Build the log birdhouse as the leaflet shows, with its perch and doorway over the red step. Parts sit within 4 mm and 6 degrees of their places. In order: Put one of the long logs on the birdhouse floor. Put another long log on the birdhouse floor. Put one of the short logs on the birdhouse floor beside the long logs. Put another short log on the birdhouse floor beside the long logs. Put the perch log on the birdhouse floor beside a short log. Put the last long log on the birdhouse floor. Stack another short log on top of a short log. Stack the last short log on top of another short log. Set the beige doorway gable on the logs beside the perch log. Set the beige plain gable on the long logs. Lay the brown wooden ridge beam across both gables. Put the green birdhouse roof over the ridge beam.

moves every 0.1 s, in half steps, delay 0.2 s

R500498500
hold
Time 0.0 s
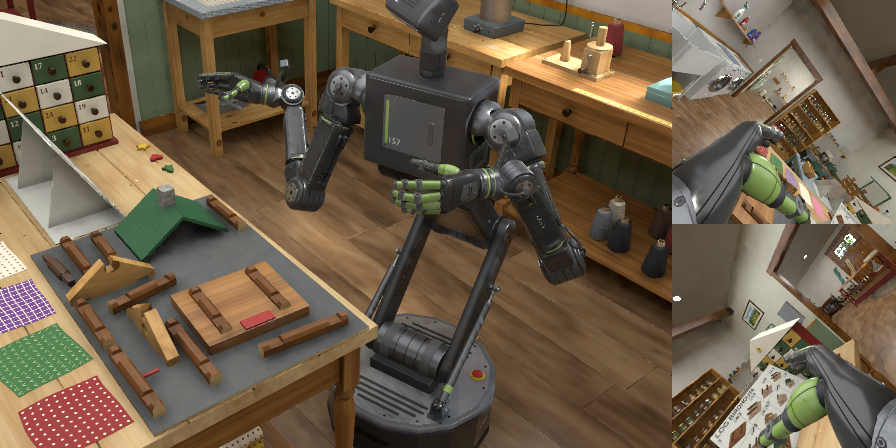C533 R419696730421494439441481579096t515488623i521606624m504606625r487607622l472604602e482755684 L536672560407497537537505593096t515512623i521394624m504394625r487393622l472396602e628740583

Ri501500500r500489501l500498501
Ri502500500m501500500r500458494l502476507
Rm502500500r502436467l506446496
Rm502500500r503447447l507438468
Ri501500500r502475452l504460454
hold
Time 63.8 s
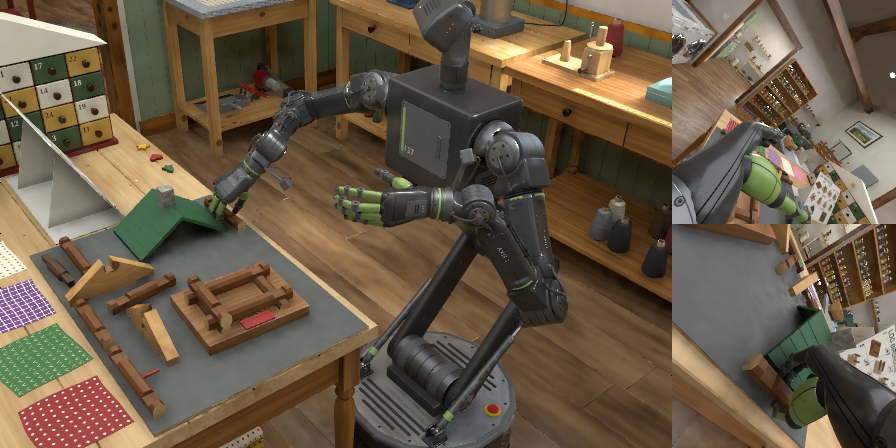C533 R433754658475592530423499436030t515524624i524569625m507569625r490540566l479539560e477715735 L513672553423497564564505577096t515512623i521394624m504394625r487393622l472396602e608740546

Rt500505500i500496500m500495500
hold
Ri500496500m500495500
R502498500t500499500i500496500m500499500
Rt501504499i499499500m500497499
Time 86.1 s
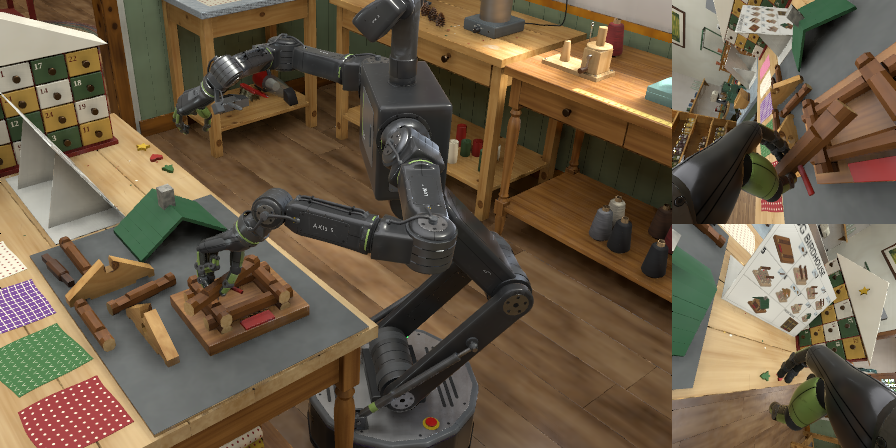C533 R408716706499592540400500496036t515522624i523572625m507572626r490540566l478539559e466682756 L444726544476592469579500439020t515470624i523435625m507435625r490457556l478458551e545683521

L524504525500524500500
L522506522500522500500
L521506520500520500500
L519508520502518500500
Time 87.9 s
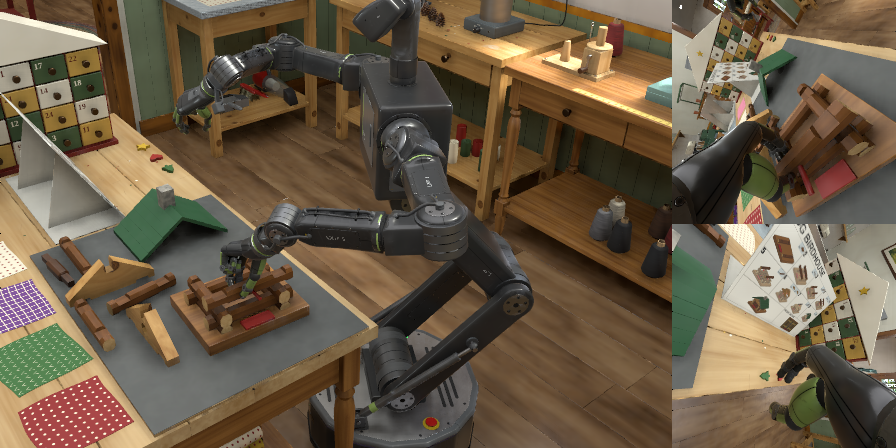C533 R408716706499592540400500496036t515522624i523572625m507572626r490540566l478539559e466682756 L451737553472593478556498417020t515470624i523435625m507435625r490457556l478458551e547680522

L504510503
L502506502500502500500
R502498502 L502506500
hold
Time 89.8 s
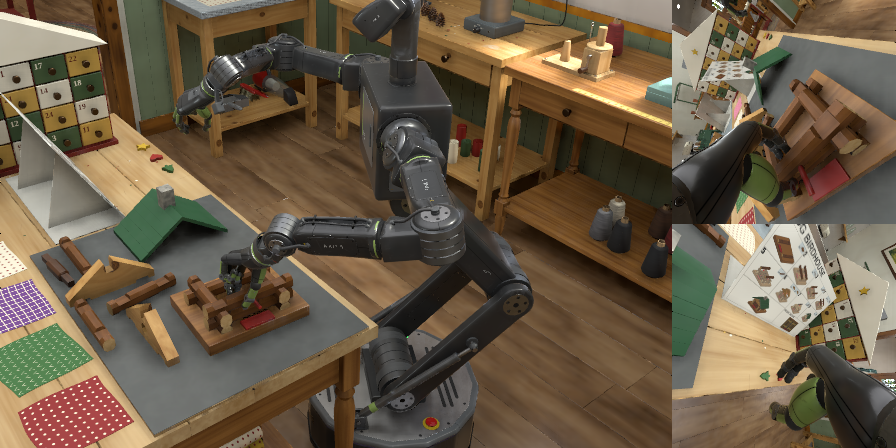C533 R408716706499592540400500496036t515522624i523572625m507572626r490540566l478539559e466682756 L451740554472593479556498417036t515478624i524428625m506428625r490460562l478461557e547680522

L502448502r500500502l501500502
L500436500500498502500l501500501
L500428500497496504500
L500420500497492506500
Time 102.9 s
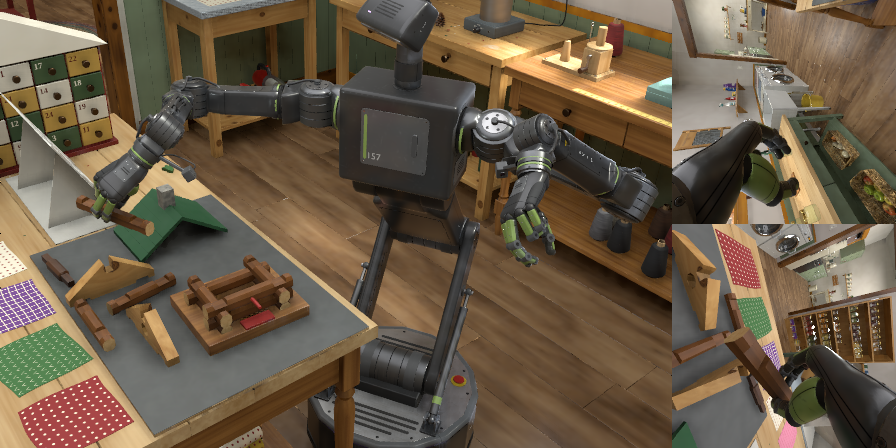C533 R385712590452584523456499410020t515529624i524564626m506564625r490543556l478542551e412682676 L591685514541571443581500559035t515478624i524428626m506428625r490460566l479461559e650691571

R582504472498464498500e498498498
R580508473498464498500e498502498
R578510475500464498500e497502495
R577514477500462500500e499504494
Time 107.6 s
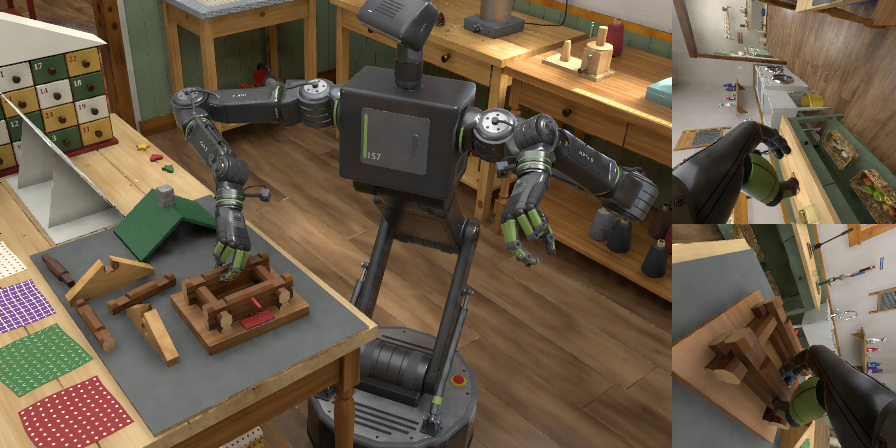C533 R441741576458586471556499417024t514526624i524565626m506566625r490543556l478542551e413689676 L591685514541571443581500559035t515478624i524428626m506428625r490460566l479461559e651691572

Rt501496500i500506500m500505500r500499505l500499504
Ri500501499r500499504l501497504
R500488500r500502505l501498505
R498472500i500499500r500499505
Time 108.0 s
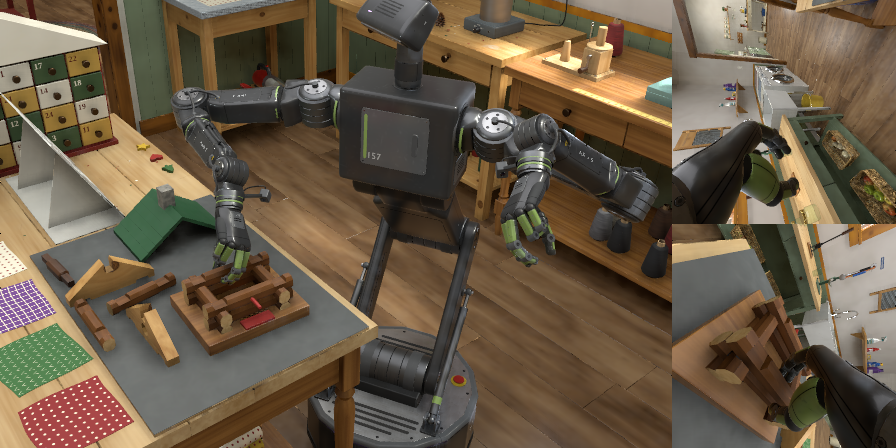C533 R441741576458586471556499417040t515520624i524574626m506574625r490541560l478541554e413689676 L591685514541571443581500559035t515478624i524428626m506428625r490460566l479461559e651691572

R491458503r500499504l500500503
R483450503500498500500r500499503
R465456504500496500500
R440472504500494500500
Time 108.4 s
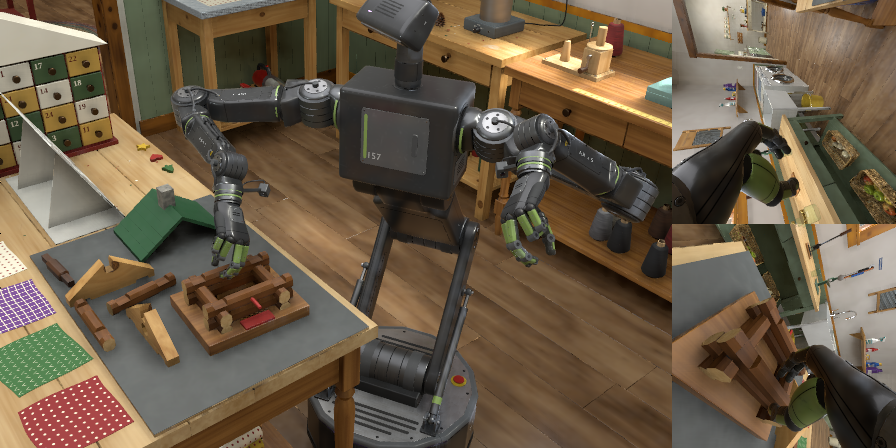C533 R440735576458586471556500417039t515520624i524573626m506574625r490540565l478539559e413687678 L591685514541571443581500559035t515478624i524428626m506428625r490460566l479461559e651691572

R422490505500492500500
R411504507498492502500
R411516507498492502500
R418522506500492502500
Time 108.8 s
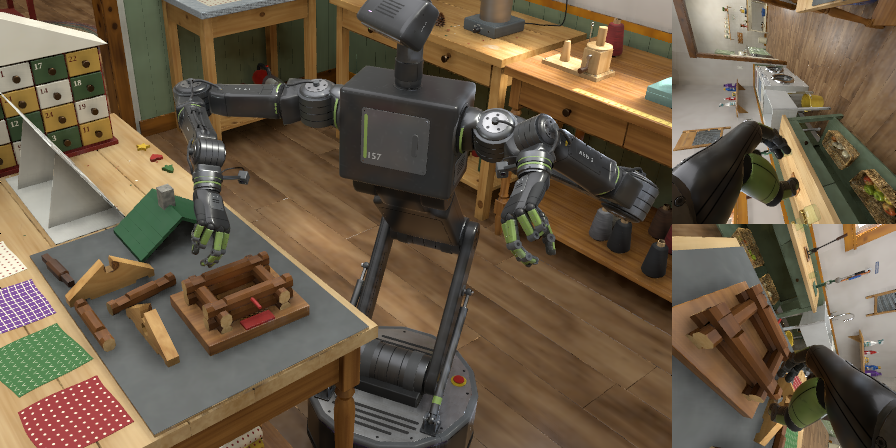C533 R426730577459586469560500420039t515520624i524573626m506574625r490540566l478539559e414685684 L591685514541571443581500559035t515478624i524428626m506428625r490460566l479461559e651691572

R426524505500492502500
R432526506500492502500
R442526506500494502500
R451524503500496502500
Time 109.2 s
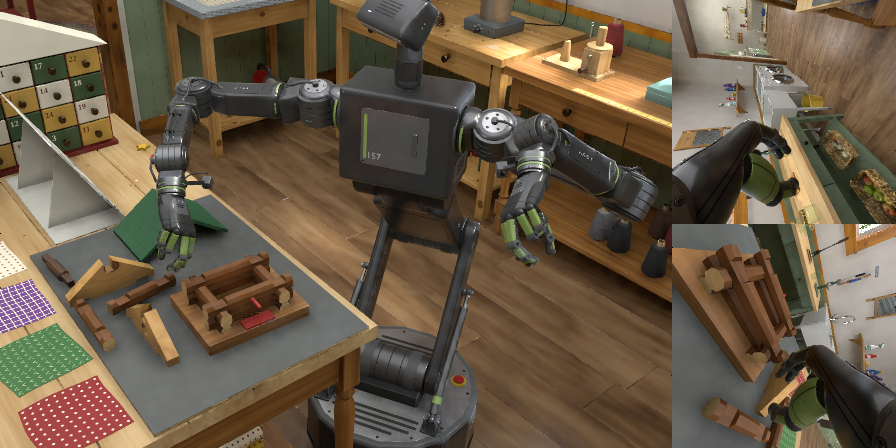C533 R408736577461585466565499424039t515520624i524573626m506574625r490540566l478539559e414686685 L591685514541571443581500559035t515478624i524428626m506428625r490460566l479461559e651691572

R457524503500496502500e496500487
R467524504500496502500
R477522502
R487524502
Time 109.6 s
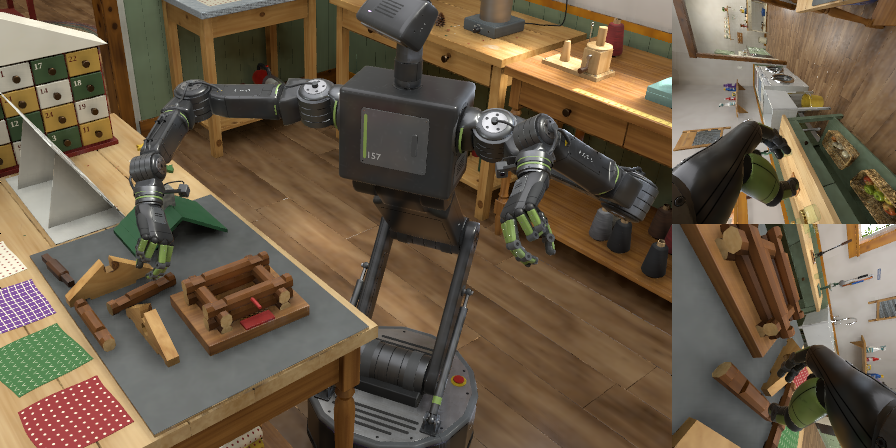C533 R398742578461585464568500426039t515520624i524573626m506574625r490540566l478539559e413686683 L591685514541571443581500559035t515478624i524428626m506428625r490460566l479461559e651691572

R494518501
R500506502
R502500502
hold
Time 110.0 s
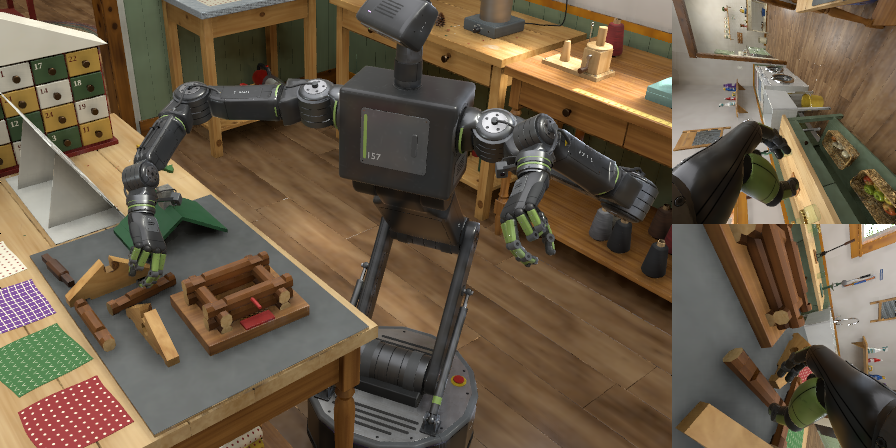C533 R395746578462585464568500427039t515520624i524573626m506574625r490540566l478539559e413688681 L590685514541571443581500559035t515478624i524428626m506428625r490460566l479461559e651691572

hold
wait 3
R502496500500498500500
hold
hold
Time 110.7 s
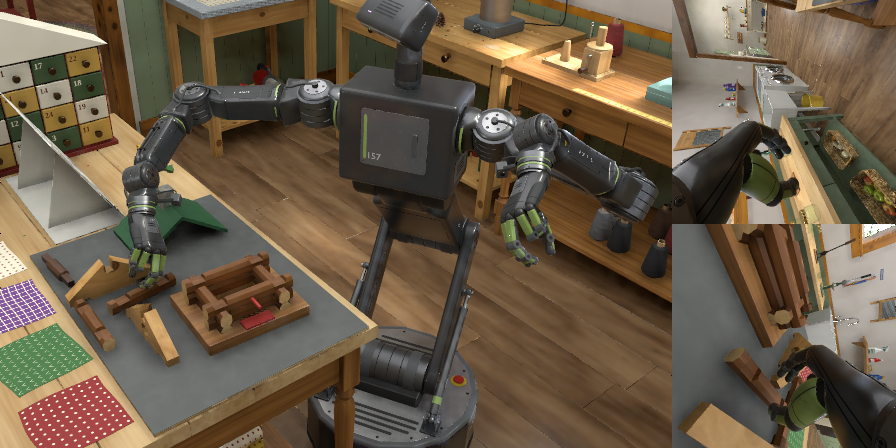C533 R395746578462585464569500427039t515520624i524573626m506574625r490540566l478539559e413688681 L591685514541571443581500559035t515478624i524428626m506428625r490460566l479461559e651691572

hold
R506504501
R508514501498498500500
R506528501
R502536500500498500500
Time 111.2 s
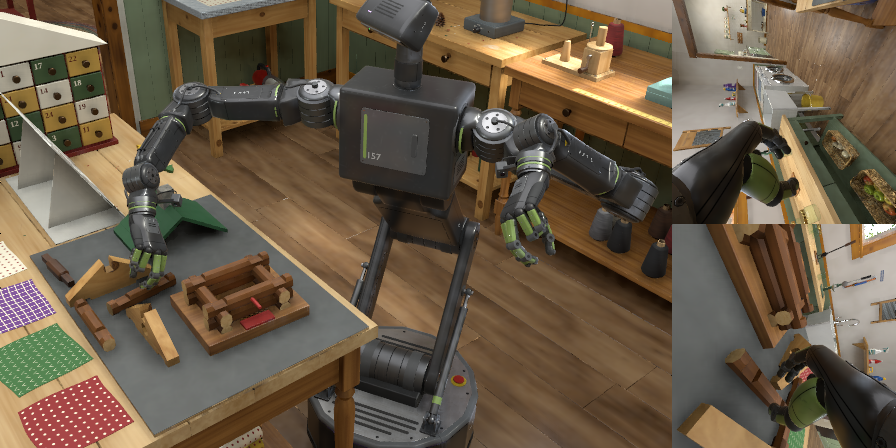C533 R396748578462585463569500428039t515520624i524573626m506574625r490540566l478539559e413688681 L591685514541571443581500559035t515478624i524428626m506428625r490460566l479461559e651691572

R500532502
R502520500
R502508502
hold
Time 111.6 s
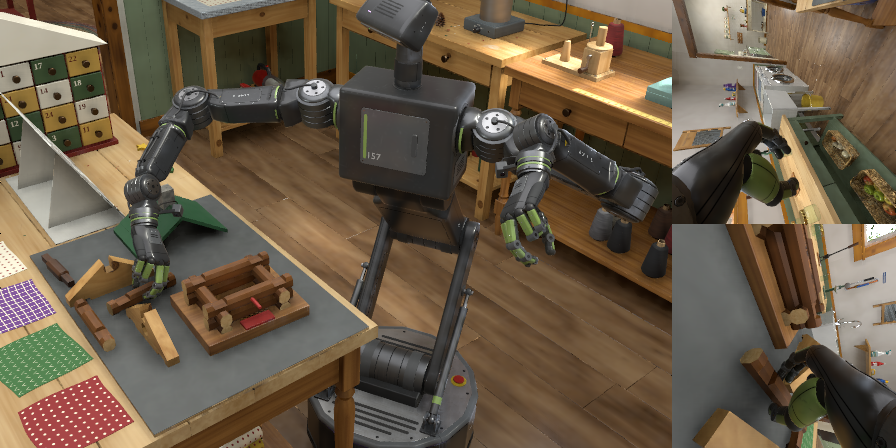C533 R396755578463585463570499429039t515520624i524573626m506574625r490540566l478539559e413690680 L590685514541571443581500559035t515478624i524428626m506428625r490460566l479461559e651691572

hold
hold
Rt500505500i500494500m500496500
hold
Ri500494500m500496500
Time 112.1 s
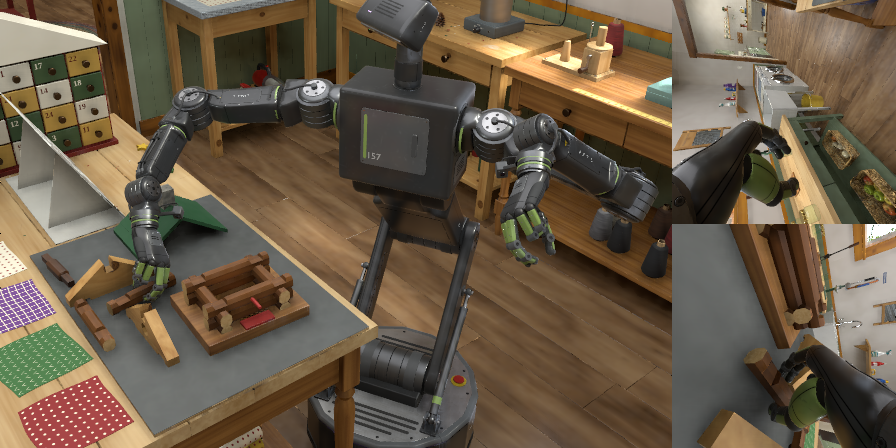C533 R396755578463585463570499429037t515521624i524572626m506573625r490540566l478539559e413690680 L591685514541571443581500559035t515478624i524428626m506428625r490460566l479461559e651691572

Rt500504500i500494500m500496500
Rt500504500i500494500m500496500
Ri500494500m500496500
R500498500t500499500i500499499m500496500
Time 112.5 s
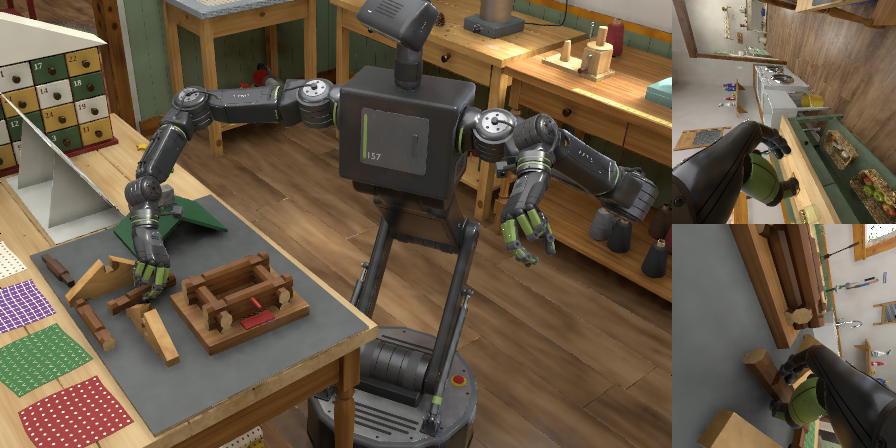C533 R396755578463585463570499429025t515526624i524565626m506567625r490540566l478539559e413690680 L591685514541571443581500559035t515478624i524428626m506428625r490460566l479461559e651691572

Rm500496500
Rm500496500
Rt500501500m501500500
Rt500512497i499495499m500497498r500500499
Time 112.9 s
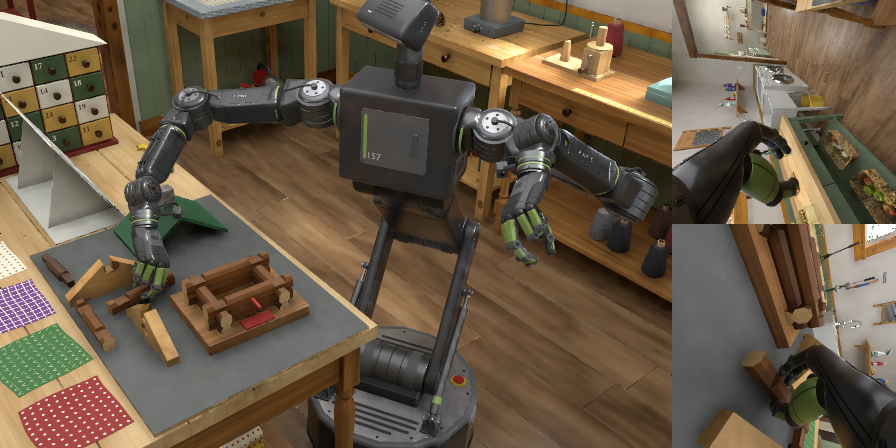C533 R396755578463585463570499429025t515524625i524564625m506563625r490540566l478539559e413690680 L591685514541571443581500559035t515478624i524428626m506428625r490460566l479461559e651691572

Rt501522494i498490497m500492496r500500497l501500497
Rt502528491i498487496m499488495
Ri498487496m499488495r500500497
R502488500i498486496m499487495r500500497l501501498
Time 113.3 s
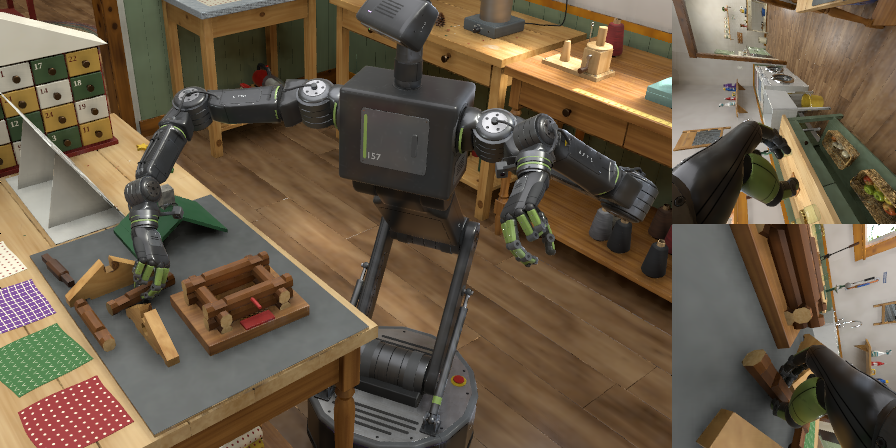C533 R396755578463585463570500429021t515528624i523563625m506564625r490540564l479539557e413690680 L590685514541571443581500559035t515478624i524428626m506428625r490460566l479461559e651691572

R502470500r500500497l501501498
R499454496500502500500r500500497l500501498
R498444489500506500500
R503440482500512500500t503526491r500500497l500500498
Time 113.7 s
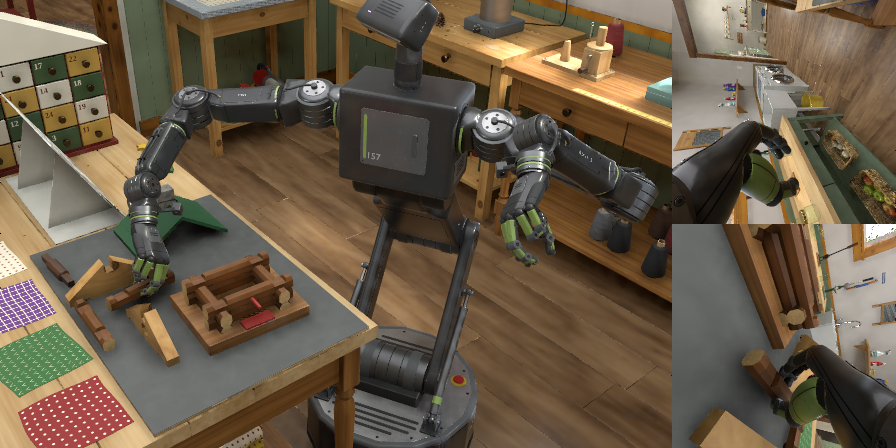C533 R396750577462585463569499428021t515527624i523563625m506563625r490540561l479540554e413689680 L590685514541571443581500559035t515478624i524428626m506428625r490460566l479461559e651691572

R508440475500520500500
R513448470500528500500
R518456469500532500500r499501498l500501498
R521464471500536500500
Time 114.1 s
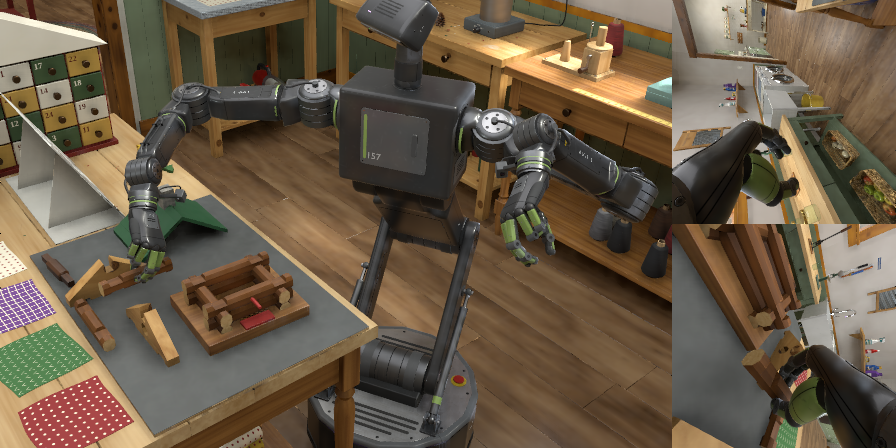C533 R397738572457585469558500419020t515528624i523563625m506563625r491540558l479540553e413686678 L590685514541571443581500559035t515478624i524428626m506428625r490460566l479461559e651691572

R525468472500538500500e497490473
R525472474500538500500r500502499l500501499e498490467
R527476474500538500500e499496461
R527480476500538500500e499498457
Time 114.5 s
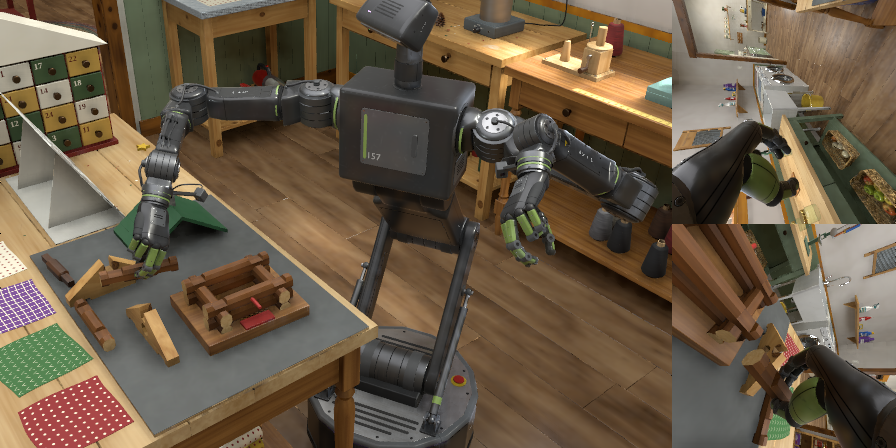C533 R401732566450585482534500406020t515528624i523563625m506563625r490541556l478541551e412684672 L591685514541571443581500559035t515478624i524428626m506428625r490460566l479461559e651691572

R526482478500538500500e501496449
R528484481498538500500
R530484481498538502500
R532486481500536500500
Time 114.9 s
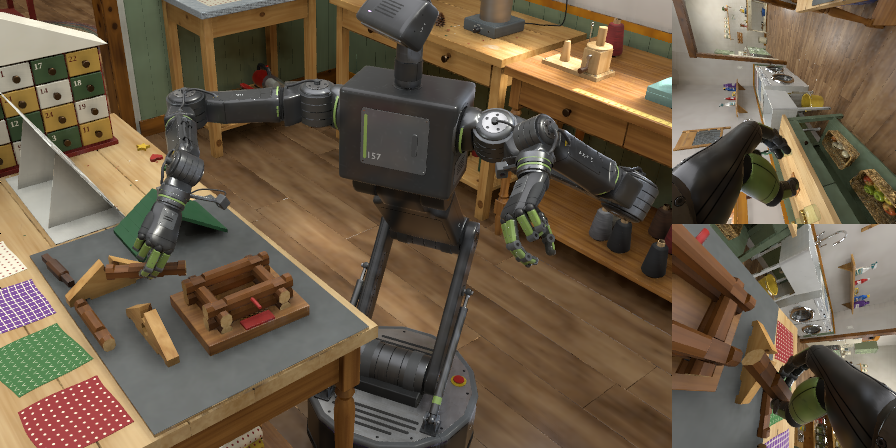C533 R406728562448585497505500400020t515528624i523563625m506563625r490543556l478542550e412684661 L591685514541571443581500559035t515478624i524428626m506428625r490460566l479461559e651691571

R531488483502536500500
R529490485502538500500
R531490485500538500500
R533490486500536500500
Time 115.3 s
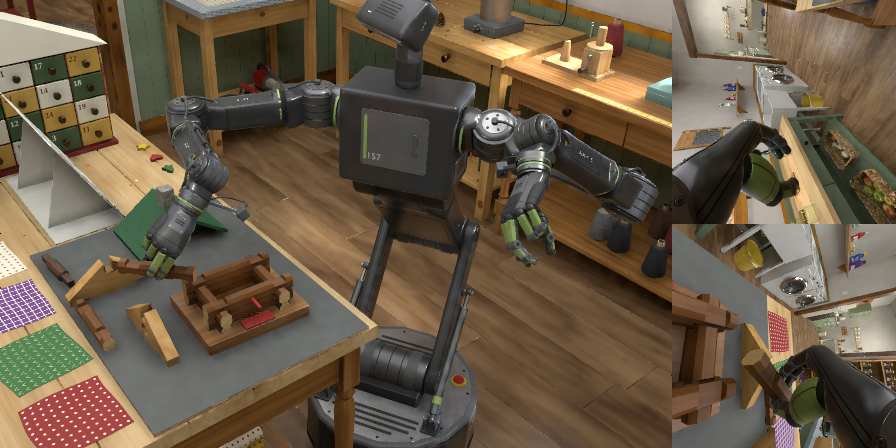C533 R413726558449585512477500403020t515528624i523563625m506563625r490543556l478542550e415684648 L591685514541571443581500559035t515478624i524428626m506428625r490460566l479461559e651691571

R533492487500536502500
R530494489502536502500
R532496491502534500500e529492440
R532496493500532500500
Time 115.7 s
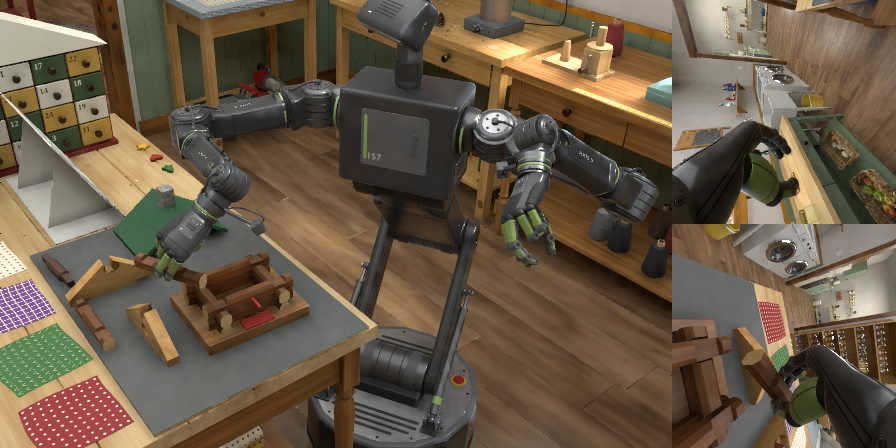C533 R420725556454585526451500413020t515528624i523563625m506563625r490543556l478542550e420684634 L591685514541571443581500559035t515478624i524428626m506428625r490460566l479461559e651691572

R529496497500530500500
R527498499500528500500
R525500498500526500500
R524502500500522500500
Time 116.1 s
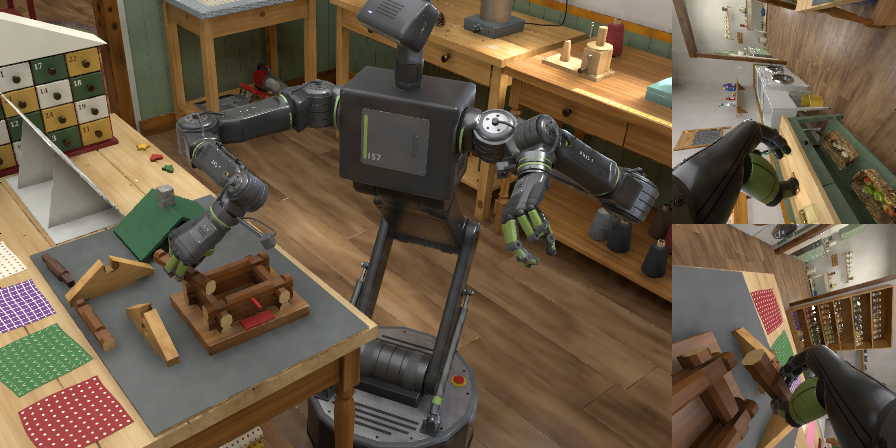C533 R427724555461585536432500427020t515528624i523563625m506563625r490543556l478542550e426683624 L591685514541571443581500559035t515478624i524428626m506428625r490460566l479461559e651691572

R524502504500520500500e519488473
R521504506500518500500e516482478
R519504507500516500500e517484483
R517508509500512500500e513492484
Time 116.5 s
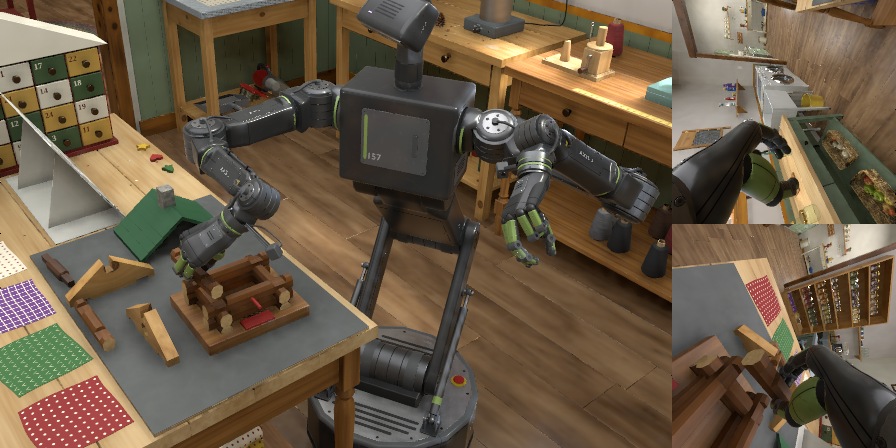C533 R432725555467585541421499438020t515528624i523563625m506563625r490543556l478542550e431682618 L591685514541571443581500559035t515478624i524428626m506428625r490460566l479461559e651690572

R513514508500508500500e508502491
R507512507e505502493
R503506507500502498500e503502496
Re500500500
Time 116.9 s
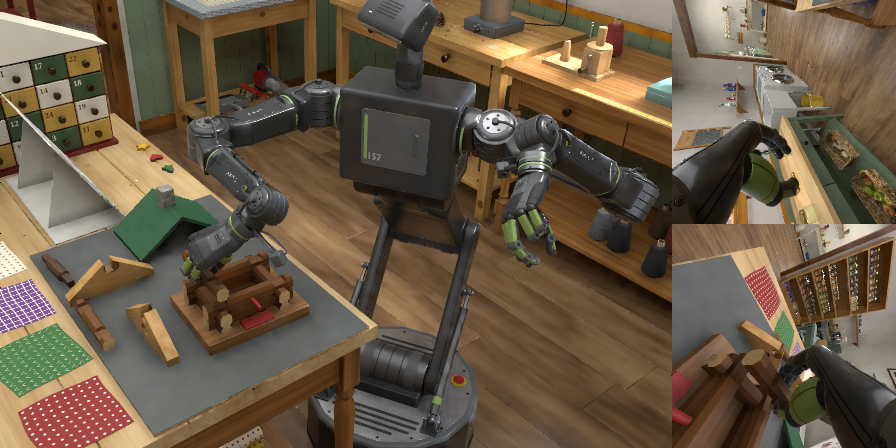C533 R435728556470585544417500444020t515528624i523563625m506563625r490543556l478542550e432681616 L591685514541571443581500559035t515478624i524428626m506428625r490460566l479461559e651690572

R499498504500500500500
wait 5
R497498504
hold
hold
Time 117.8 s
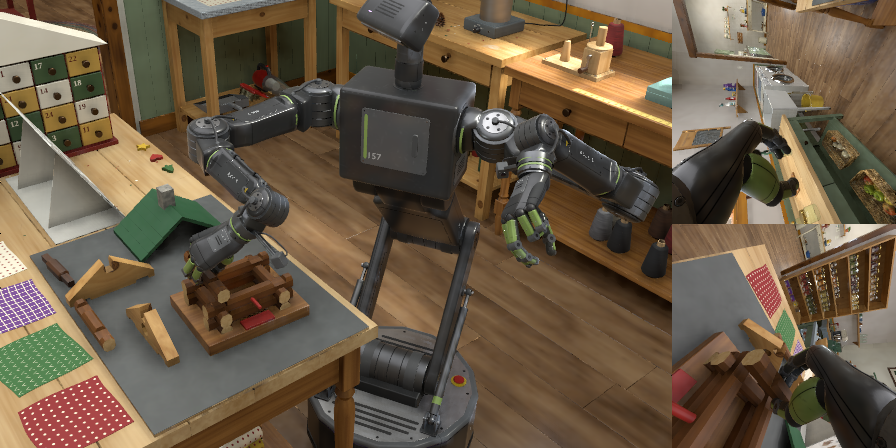C533 R435728556470585544417500444020t515528624i523563625m506563625r490543556l478542550e432681616 L591685514541571443581500559035t515478624i524428626m506428625r490460566l479461559e651690572

hold
R498512502498500498500e500492502
R498526502494498497500e498494502
R498528502e497498504
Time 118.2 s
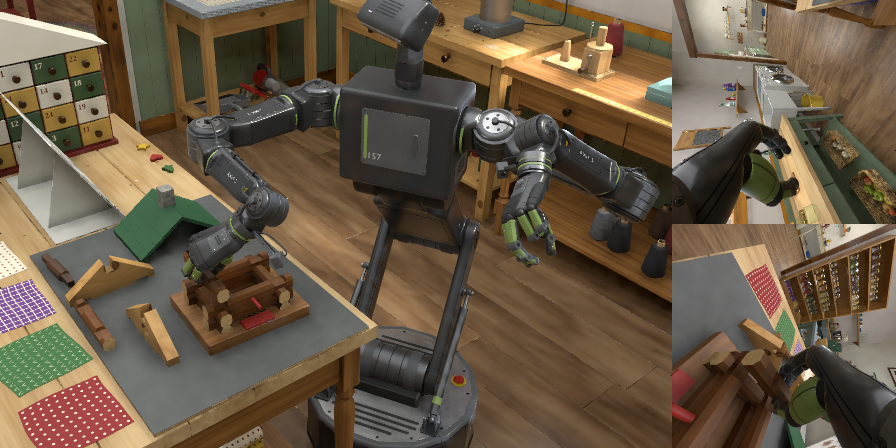C533 R435730557471585544417500444020t515528624i523563625m506563625r490543556l478542550e432680616 L591685514541571443581500559035t515478624i524428626m506428625r490460566l479461559e651691572

R500526502e503502496
R500520502e502498498
R500512502500502500500e502496498
R500506502e502496498
